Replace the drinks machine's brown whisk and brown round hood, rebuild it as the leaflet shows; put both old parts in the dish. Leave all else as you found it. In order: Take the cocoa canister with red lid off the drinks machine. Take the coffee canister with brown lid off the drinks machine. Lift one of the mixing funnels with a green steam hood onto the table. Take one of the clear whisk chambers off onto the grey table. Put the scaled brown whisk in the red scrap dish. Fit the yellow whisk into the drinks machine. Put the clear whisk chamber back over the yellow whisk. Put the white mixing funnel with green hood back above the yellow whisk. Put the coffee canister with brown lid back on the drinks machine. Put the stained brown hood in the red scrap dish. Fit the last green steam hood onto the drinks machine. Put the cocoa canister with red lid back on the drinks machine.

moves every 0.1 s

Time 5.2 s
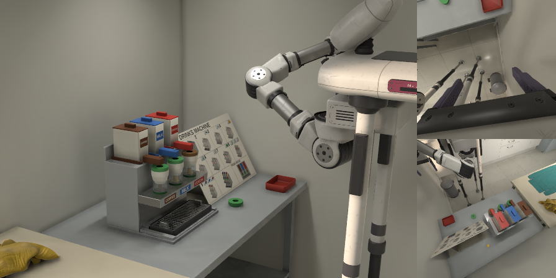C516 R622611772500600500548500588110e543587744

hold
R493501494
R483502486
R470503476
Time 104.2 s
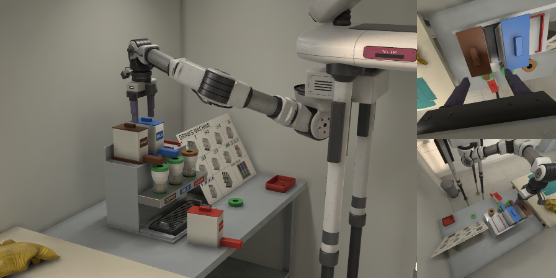C516 R448614726501600499548500588078e507575663

R549513515501500500500
R548520523
R545526530e501501497
R542530534e495505505
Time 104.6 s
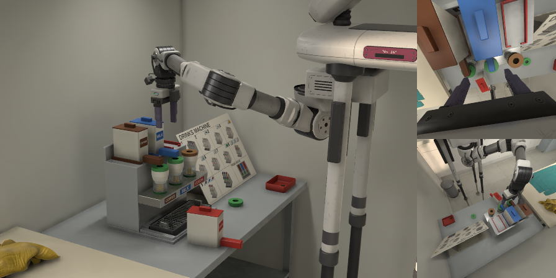C516 R466623736500600500548500588078e509574657

R538533536500500500500e487519510
R534535537e483525515
R529537536
R524538533
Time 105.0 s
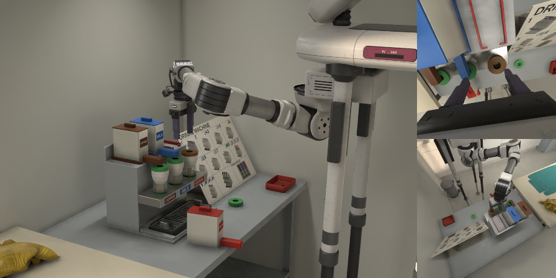C516 R479637750500600500548500588078e504581663

R516535524
R509528514
R503516506
R501506501
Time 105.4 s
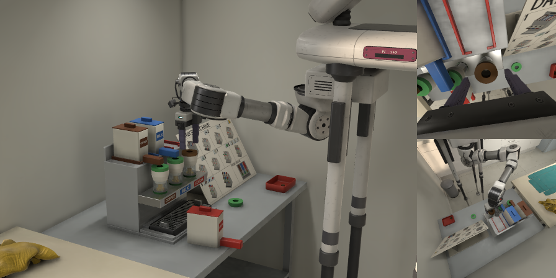C516 R482647756500600500548500588078e501586668

hold
hold
hold
R500507500
R500514499500501500500
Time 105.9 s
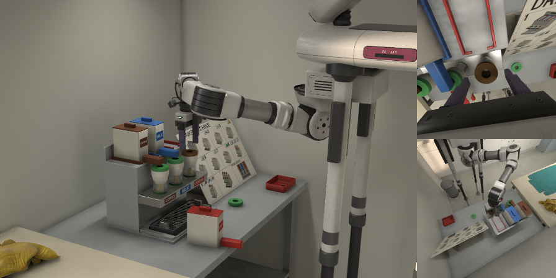C516 R482647755500600500548500588078e500586668

R500518499
R500515499500500500475
R501509499
R501504499
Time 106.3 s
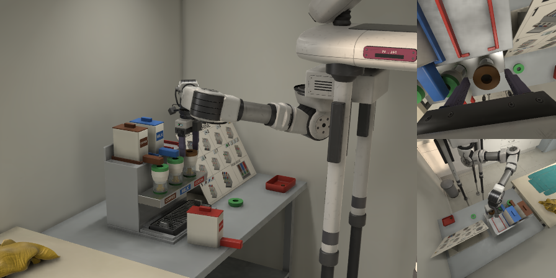C516 R482653755500600500548500588072e500589667

R500501500
hold
hold
R500501500500500500495
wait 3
R500492500
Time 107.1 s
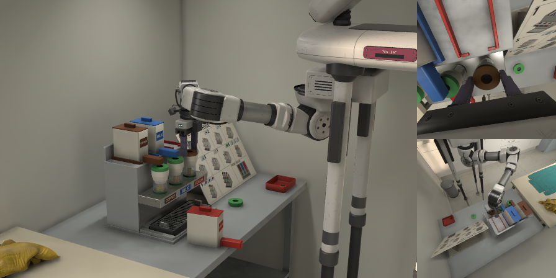C516 R482653755500600500548500588057e500589667

R500483500
R500477500
R500479500
R500487500
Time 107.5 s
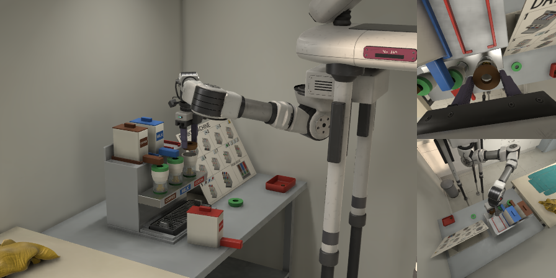C516 R482645755500600500548500588057e501586667

R499495500
hold
hold
hold
R510499507
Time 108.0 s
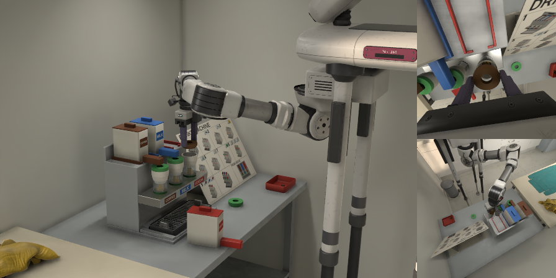C516 R482645755500600500548500588057e501585667

R520498516
R532502527
R540508532
R544515535
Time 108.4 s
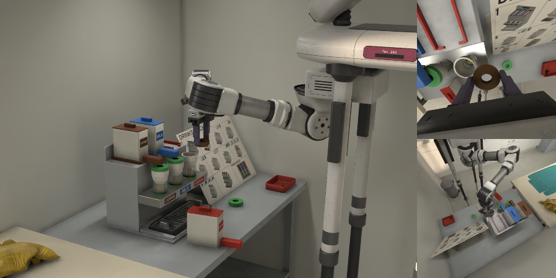C516 R495647766500600500548500588057e499584675

R544518535
R544521535501501500500
R543523534
R543524533
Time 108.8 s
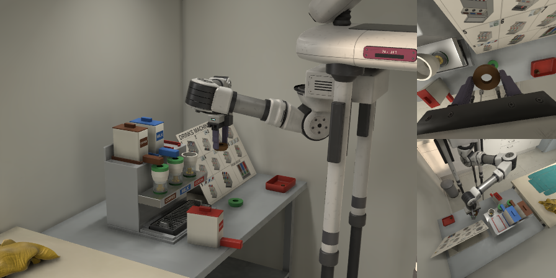C516 R512655780500600500549500587057e496586690

R542525533
R543525533
R543525533
R542526532
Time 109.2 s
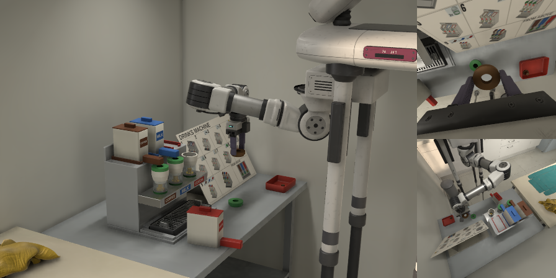C516 R529665793500600500549500587057e495591709

R542527532
R542527532
R542526532
R541526531
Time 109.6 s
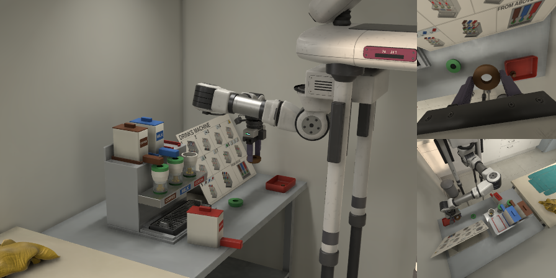C516 R545676807500600500549500587057e499597729

R542527531
R542528531
R541528531
R540529530
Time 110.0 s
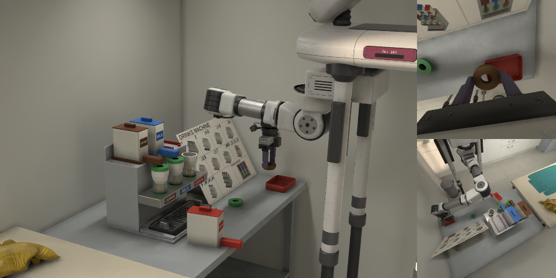C516 R562687820500600500549500587057e508605748

R537529528500500501500
R528526521
R518521513
R508512505
